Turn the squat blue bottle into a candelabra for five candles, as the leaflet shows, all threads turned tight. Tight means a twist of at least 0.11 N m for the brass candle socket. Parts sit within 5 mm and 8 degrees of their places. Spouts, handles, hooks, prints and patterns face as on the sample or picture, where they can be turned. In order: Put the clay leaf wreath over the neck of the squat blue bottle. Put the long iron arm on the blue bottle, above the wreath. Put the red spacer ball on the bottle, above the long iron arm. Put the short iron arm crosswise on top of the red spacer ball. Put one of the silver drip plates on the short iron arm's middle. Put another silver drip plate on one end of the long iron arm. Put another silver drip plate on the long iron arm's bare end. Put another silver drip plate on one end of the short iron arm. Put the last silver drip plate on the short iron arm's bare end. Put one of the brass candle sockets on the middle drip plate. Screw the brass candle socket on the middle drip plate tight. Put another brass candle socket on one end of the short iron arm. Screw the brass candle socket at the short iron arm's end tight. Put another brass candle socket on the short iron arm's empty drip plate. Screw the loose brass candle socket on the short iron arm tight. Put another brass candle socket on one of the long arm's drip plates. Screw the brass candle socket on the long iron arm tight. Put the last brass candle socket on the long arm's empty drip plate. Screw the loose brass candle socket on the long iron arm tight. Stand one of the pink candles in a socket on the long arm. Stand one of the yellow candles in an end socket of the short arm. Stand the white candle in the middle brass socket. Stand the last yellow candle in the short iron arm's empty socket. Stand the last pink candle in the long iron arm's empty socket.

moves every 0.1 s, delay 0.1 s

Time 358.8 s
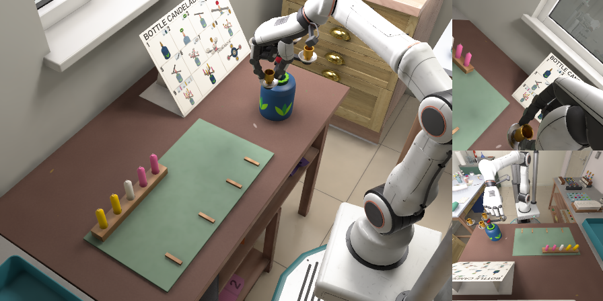C548 R532723527500600501407500538008t515546676i529587678m509563598r486559588l469557580e610665426

Rt509517495i498485495
Rt502498500i498503500
Rt500496499i500505500
Rt498496499i502505500
Rt492499500i508501500
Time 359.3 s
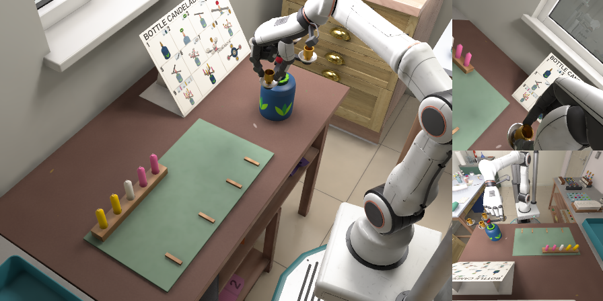C548 R532723526500600501407500538013t521542676i522590678m509563598r486559588l469557580e610665426

Rt485504500i514496500
Rt483508500i516492500
Rt488509500i510491500
Rt499510500i502490499
Rt508513499i495487497
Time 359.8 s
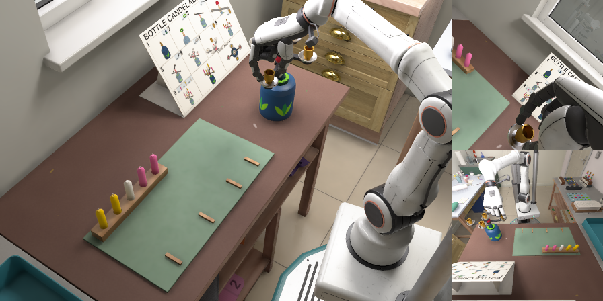C548 R532723526500600501407500537006t503547676i540585678m509563598r486559588l469557580e610665426

Rt512515497i492485495
Rt514510499i494490497
Rt514510498i495491496
Rt514510498i494491496
Rt514511497i493490495
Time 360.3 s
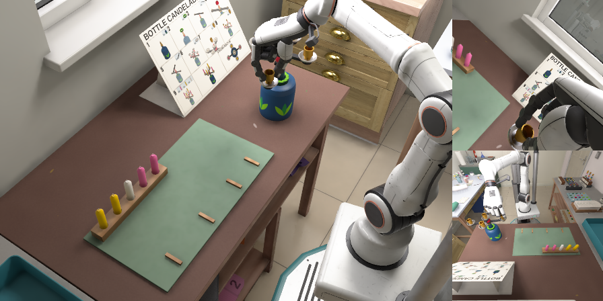C548 R532723526500600501407500538001t507550677i537581678m509563598r486559588l469557580e610665426

Rt514512496i493490495
Rt514514495i493488495
Rt513515495i494487495
Rt512516495i495486495
Rt510517494
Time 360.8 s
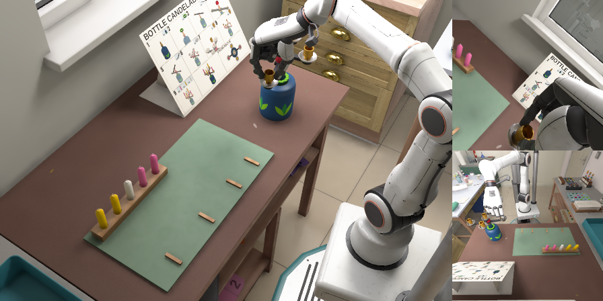C548 R532724526500600501407500538009t516545677i527587678m509563598r486559588l469557580e610665426

Rt503499499i497502500
Rt501496499i499504500
Ri500505500
Rt495498500i505502500
Rt488502500i512499500
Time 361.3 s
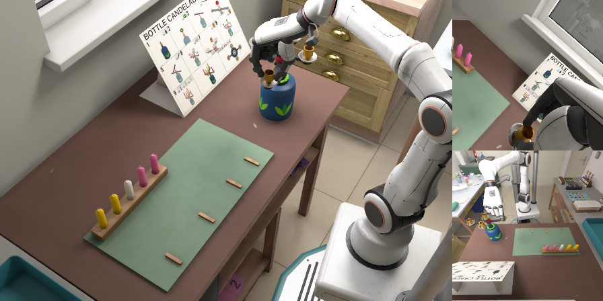C548 R532723526500600501407500538015t521541676i522592678m509563598r486559588l469557580e610665426

Rt483507500i516494500
Rt485509500i514492500
Rt494510500i505491499
Rt505512499i497488497
Rt512515498i493485496
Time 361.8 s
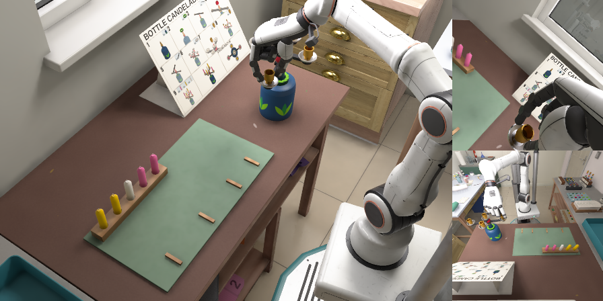C548 R532723526500600501407500538003t502549676i541584678m509563598r486559588l469557580e610665426

Rt514510499i494489497
hold
Rt513510498i494491496
Rt514511497i494490495
Rt515512496i493490495
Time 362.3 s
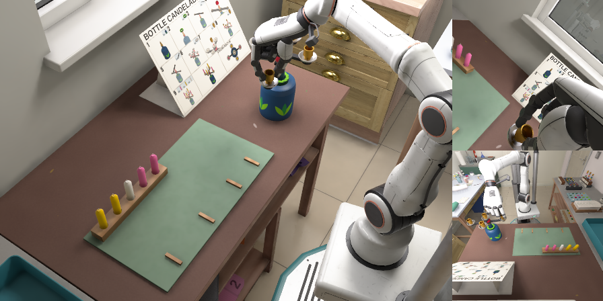C548 R532723526500600501407500538002t507549677i536582678m509563598r486559588l469557580e610665426

Rt515513496i493489495
Rt514514495i493488495
Rt513515495i494486495
Rt512517494i496485495
Rt505500499i497501500
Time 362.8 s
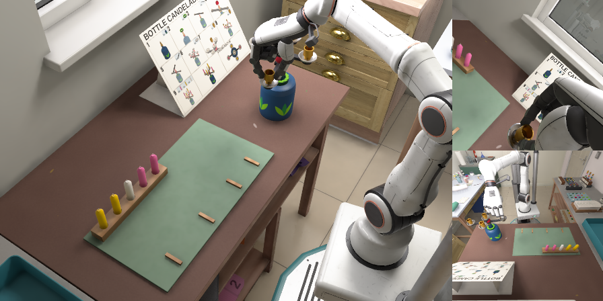C548 R532724526500600501407500537009t517545677i525587678m509563598r486559588l469557580e610665426

Rt502498499i499503500
Rt501496500i500505500
Rt498497500i503503500
Rt490500500i509500500
Rt484505500i515495500
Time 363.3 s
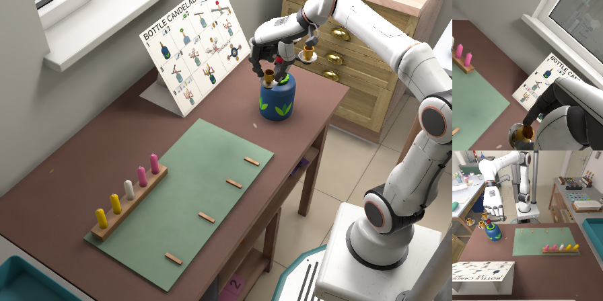C548 R532724526500600500407500538016t521540676i523592678m509563598r486559588l469557580e610665426

Rt483509500i515492500
Rt491510499i509491499
Rt501511499i500490498
Rt510514498i494486496
R500500500t512515498i493486496
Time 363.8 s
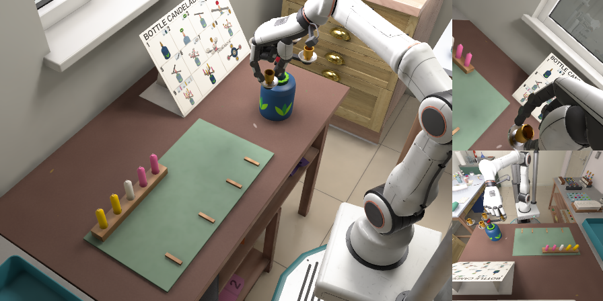C548 R532723526500600501407500538000t503550676i540582677m509563598r486559588l469557580e610665426

Rt513510499i494490497
Rt513509499i494491497
Rt514510498i494491496
Rt515511496i494490495
Rt515512496i493490495
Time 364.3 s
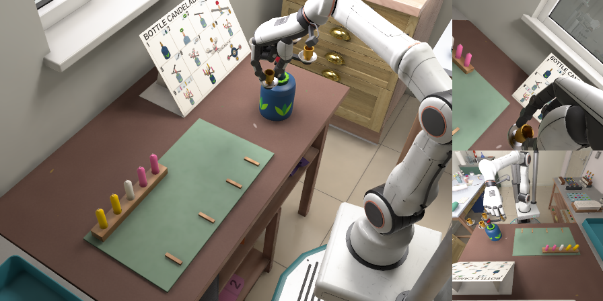C548 R532723526500600501407500538002t507549677i535582678m509563598r486559588l469557580e610665426

Rt515513495i493488495
Rt514515495i493487495
Rt513516495i495486495
hold
Rt502500499i498502500
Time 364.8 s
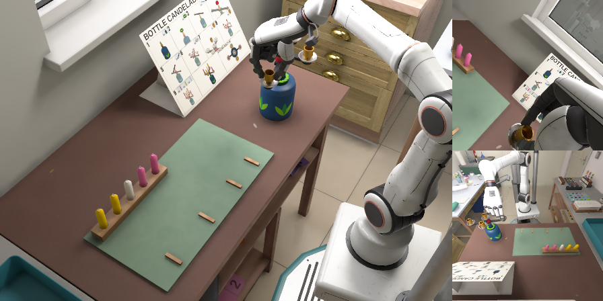C548 R532724526500600501407500537010t519544676i524588678m509563598r486559588l469557580e610665426

Rt500497499i500505500
Rt498496499i501505500
Rt493499500i507502500
Rt486503500i513497500
Rt483508500i516493500
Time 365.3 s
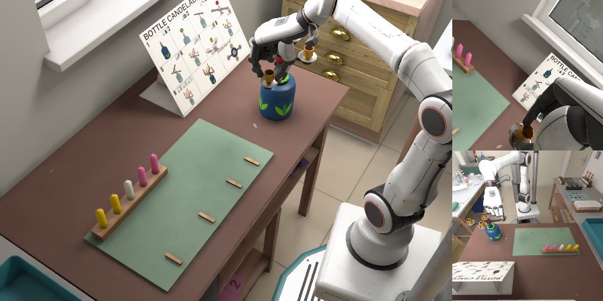C548 R532724526500600500407500538016t520540676i525593678m509563598r486559588l469557580e610665426

Rt487509500i512491500
Rt496510500i503491499
Rt506513499i495487497
Rt512515498i493485496
Rt514510499i495490497
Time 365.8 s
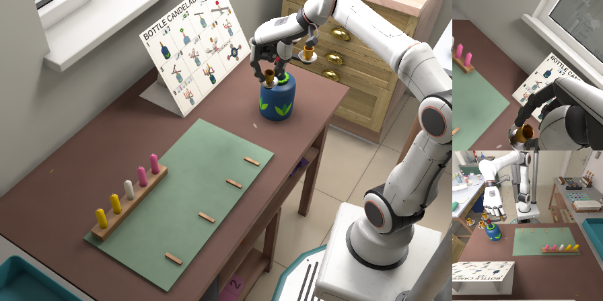C548 R532724526500600501407500538000t503551676i539581677m509563598r486559588l469557580e610665426

Ri495490496
Rt514510498i494491496
Rt514511497i493490495
Rt515511496i492490495
Rt515513495i492489495
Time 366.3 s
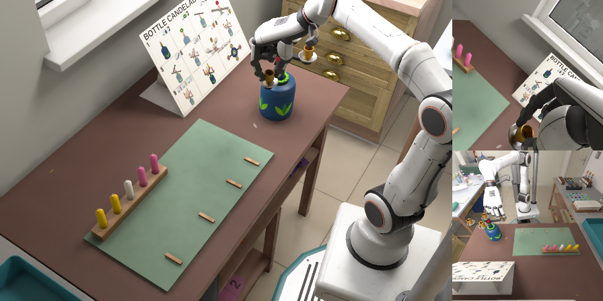C548 R532723526500600501407500538002t507549677i536582678m509563598r486559588l469557580e610665426

Rt515515495i493487495
Rt513516495i495486495
Rt510517494i497485495
Rt502500499i497501500
Rt500497499i499504500
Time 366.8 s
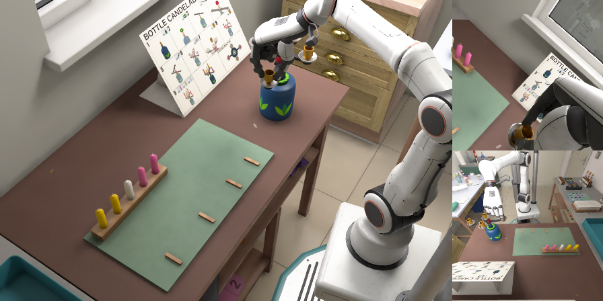C548 R532724527500600501407500538010t521544677i523588678m509563598r486559588l469557580e610665426

Rt499496500i500505500
Rt496498500i504503500
Rt489501500i511500500
Rt484506500i516495500
Rt484509500i515492500
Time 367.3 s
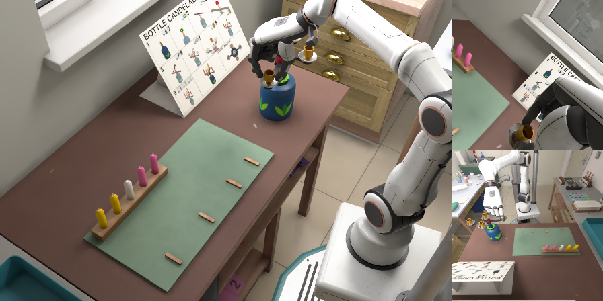C548 R532724526500600501407500538016t516541676i527592678m509563598r486559588l469557580e610665426

Rt492510499i507491499
Rt503512499i499488498
Rt511514498i493485496
Rt512515498i493486496
Rt514510499i494491497
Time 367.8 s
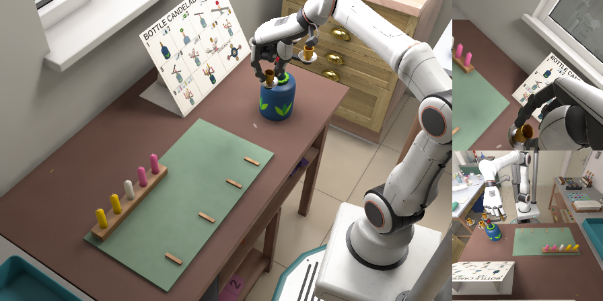C548 R532724526500600501407500538000t504551676i539579677m509563598r486559588l469557580e610665426

Rt514510498i494491496
Rt515510497i494491495
Rt515511496i493490495
Rt515513496i493489495
Rt514514495i493488495
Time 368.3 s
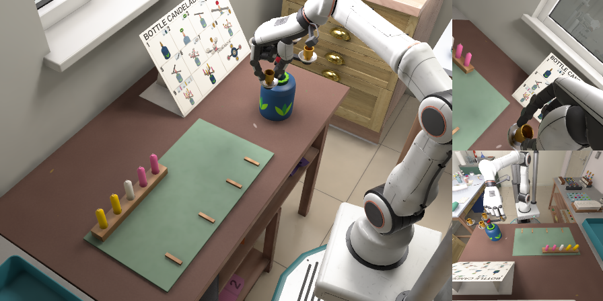C548 R532724526500600501407500538005t510547676i534584678m509563598r486559588l469557580e610665426

Rt513516495i494487495
Rt512517495i496486495
Ri498485495
Rt502498499i498503500
Rt500496499i499505500
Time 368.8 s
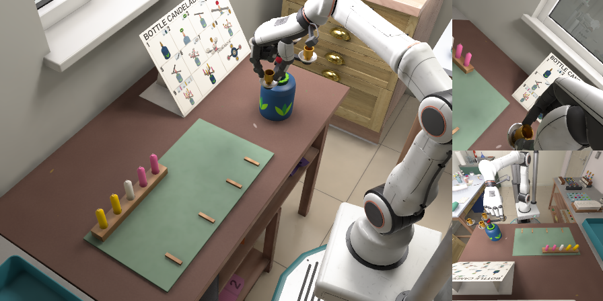C548 R532724527500600501407500538010t521544677i523588678m509563598r486559588l469557580e610665426

Rt498496499i502504500
Rt492499500i508501500
Rt485504500i514497500
Rt483508500i516493500
Rt489509500i511491500
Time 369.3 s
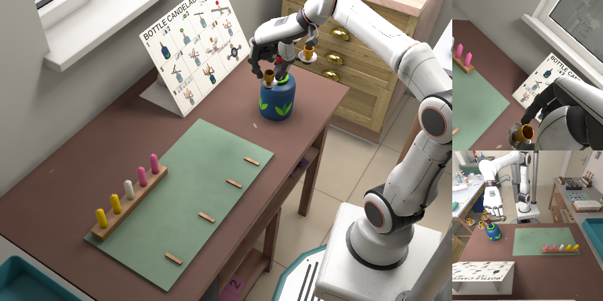C548 R532724526500600501407500538015t513541676i531591678m509563598r486559588l469557580e610665426

Rt499511500i502490499
Rt508514499i495487497
Rt512515497i492485495
Rt513510499i494490497
Rt513509498
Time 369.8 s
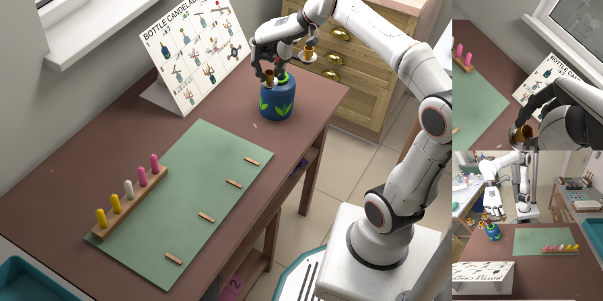C548 R532724526500600501407500538000t504552676i538580677m509563598r486559588l469557580e610665426

Rt514510498i494491496
Rt514511497i493490495
Rt515512496i493490495
Rt514514495i493488495
Rt514515495i494487495
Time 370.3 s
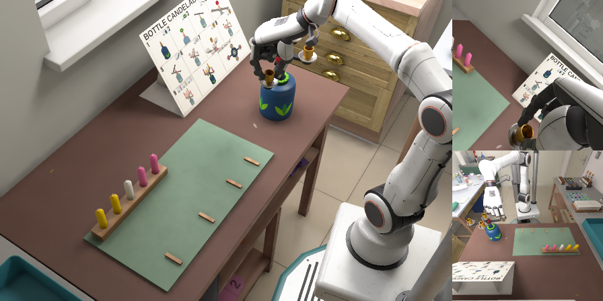C548 R532724526500600501407500538006t511547677i532585678m509563598r486559588l469557580e610665426

Rt513516495i495486495
hold
Rt503500499i497502500
Rt501497499i499504500
Rt500496499i500505500
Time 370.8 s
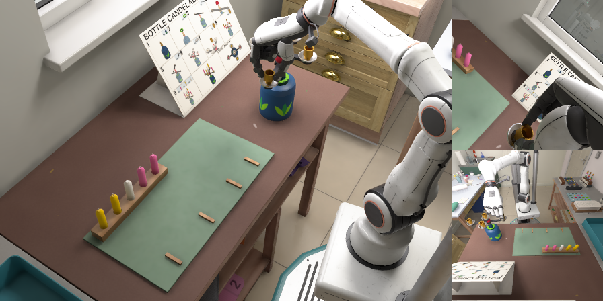C548 R532724526500600501407500537011t521543677i522589678m509563598r486559588l469557580e610665426

Rt495498499i505502499
Rt488502500i512499500
Rt483507500i516494500
Rt485509500i514492500
Rt494510500i505490499
